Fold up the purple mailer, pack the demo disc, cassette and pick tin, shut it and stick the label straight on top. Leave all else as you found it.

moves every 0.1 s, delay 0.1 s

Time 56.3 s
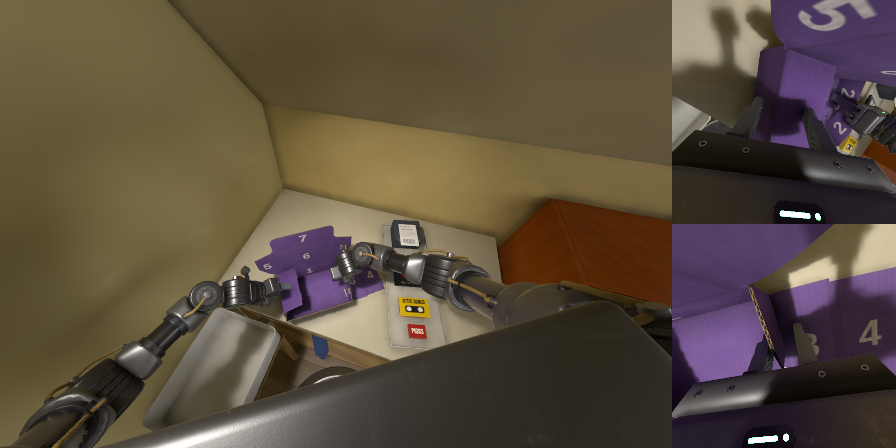C552 R505721352494596526596498529028e564630309 L450703329539584538583451524056e390633250

hold
R491499497
R491483497 L496510500
R497464501 L497510500
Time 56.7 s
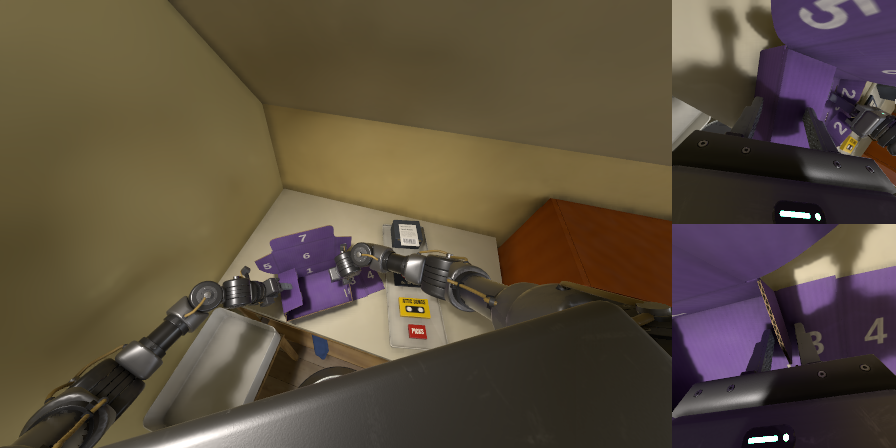C553 R504719350493596525596499530031e565630308 L451703328539584538583450524057e391633249

R501448502499500500539e513493507
R502452501499492500500 L496510500
R502465500499479499500 L496510500
R502482498499466498500
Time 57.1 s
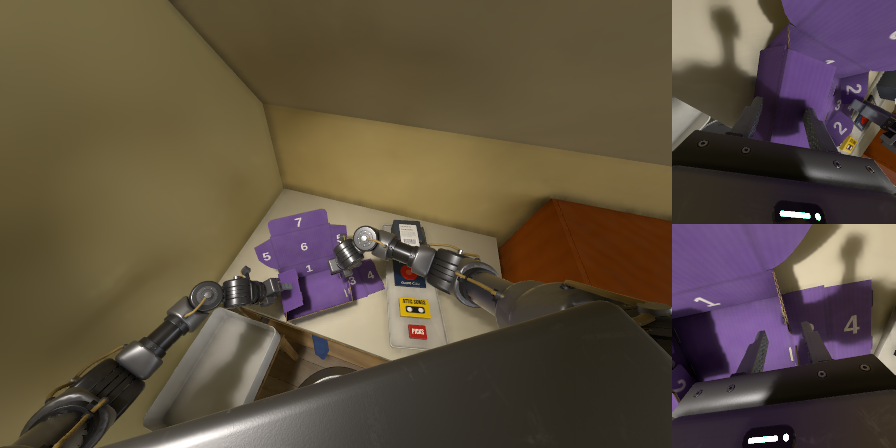C552 R504701350490597524592499540062e570627311 L451703328539584538583450524057e391633249

R502492496499457498500
R502498495499453498500
R503499494499453499500
R503498494499453499500
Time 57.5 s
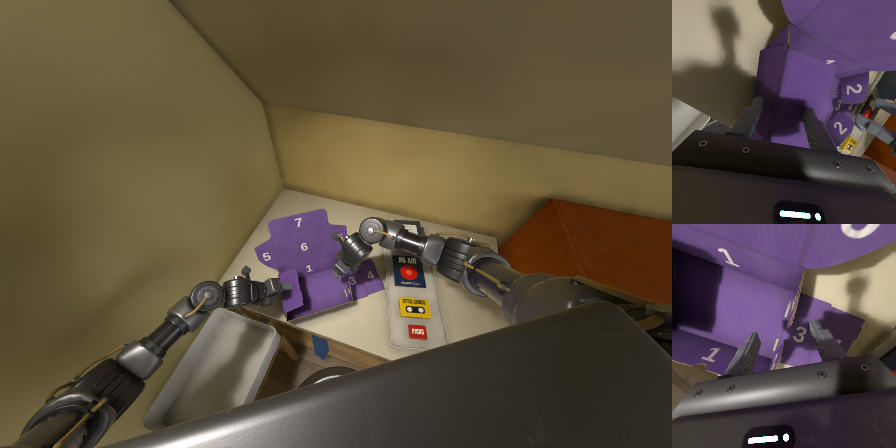C553 R505699348481597515553498585070e576621316 L451703328539584538583450524057e391633249

R503498493498452498500
R503498494498454498500
R503499495499457498500e495482516
R503502496499465499500
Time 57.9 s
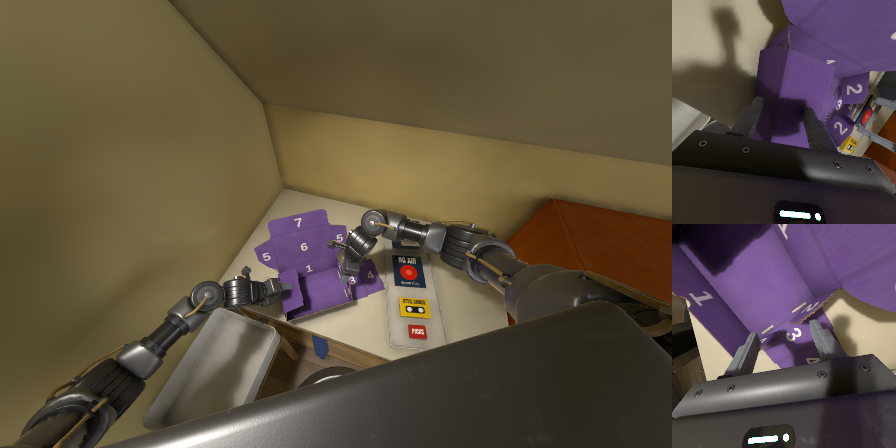C553 R507698345478598500495499600070e576614322 L451703328539584538583451524057e391633249

R502506497499475499500
R501513498499486499500
R500519499500494500460
R500519500500498500460
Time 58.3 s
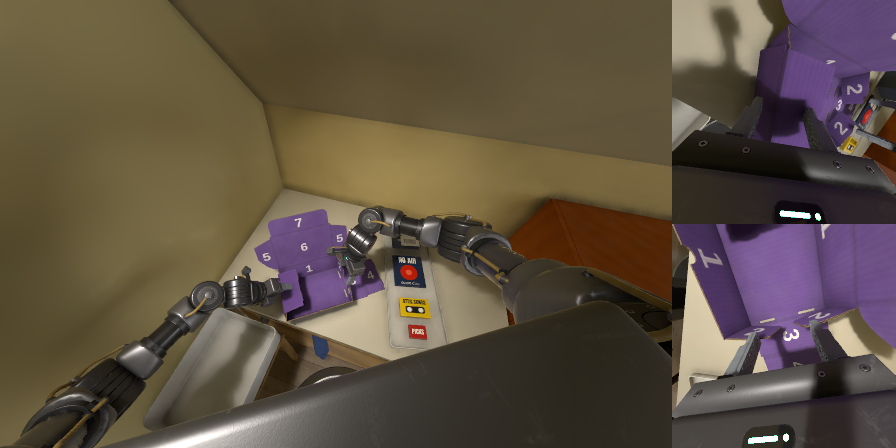C553 R507702344480598494471499596069e573613323 L451703328539584538583451524057e391633249

R500513501500500500460
R501511499499500499465
R500509500
R500507499
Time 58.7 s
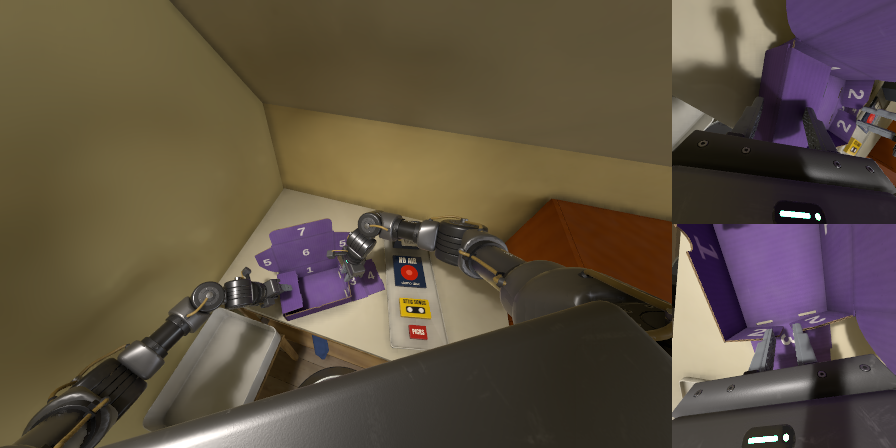C553 R508705344480598494470500595019e572614322 L450705327537585537584452525055e392633249

R501506499
R501507499
R501508499500501500500
hold
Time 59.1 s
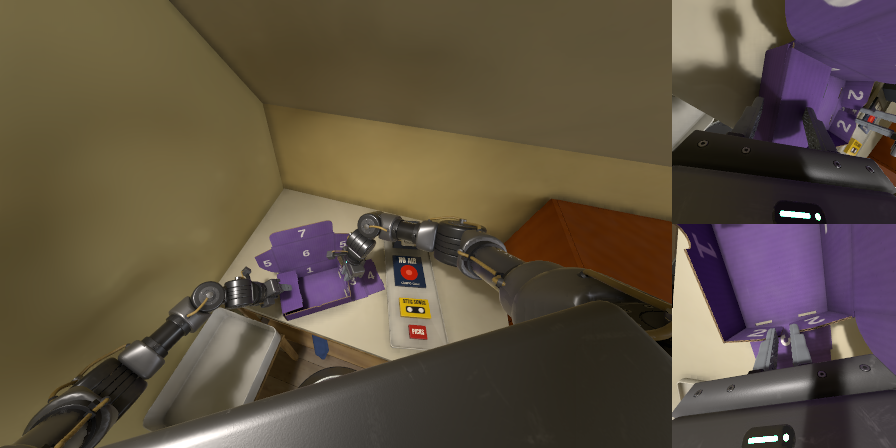C553 R508706344480598494470499595018e572615322 L450705328537585537584452525056e392633249

hold
L500503500499500502500
L498507500497500509500
L496512499494500518500
